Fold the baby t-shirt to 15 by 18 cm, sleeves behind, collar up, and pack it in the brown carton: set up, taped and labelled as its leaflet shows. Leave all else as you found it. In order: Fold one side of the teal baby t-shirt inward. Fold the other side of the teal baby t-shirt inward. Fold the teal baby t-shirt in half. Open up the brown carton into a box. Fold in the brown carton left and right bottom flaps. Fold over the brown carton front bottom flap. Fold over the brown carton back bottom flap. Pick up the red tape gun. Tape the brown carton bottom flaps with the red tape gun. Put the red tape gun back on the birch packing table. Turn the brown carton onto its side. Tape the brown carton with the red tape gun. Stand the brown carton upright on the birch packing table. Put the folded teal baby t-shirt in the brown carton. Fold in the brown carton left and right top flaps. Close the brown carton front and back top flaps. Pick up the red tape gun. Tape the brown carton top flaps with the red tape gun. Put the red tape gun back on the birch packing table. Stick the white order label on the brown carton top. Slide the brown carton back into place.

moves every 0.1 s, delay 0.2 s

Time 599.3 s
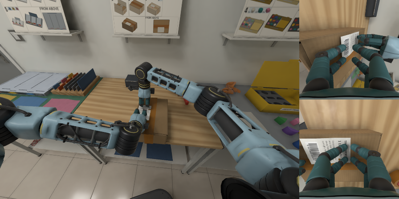C543 R494610360500600500513500599005t518489631i519511631m481511631r481490631e557564318 L490604331511558580508419558014t519515631i519485631m481485631r481515631e412546283 E486543

hold
Ri500499500
Rt500502500
Rt500497500i500503500m500504500r500496500 L500499500
R501501500t501496500 L497495499
R501498499 L495490498
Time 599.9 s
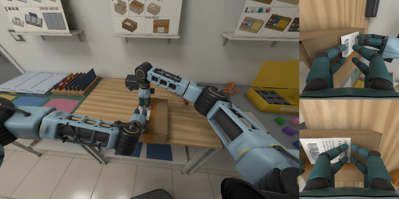C543 R494610360499600500513500599005t518489631i519511631m481511631r481489631e557564318 L490604331511558580508419558014t519515631i519485631m481485631r481515631e412545283 E486543

R500495498t500496501i500504500r500497501 L491485497
R500492497r500497501 L488481497
R499491496i500501500r500499500 L485480497
R500492495t500501500 L482479498
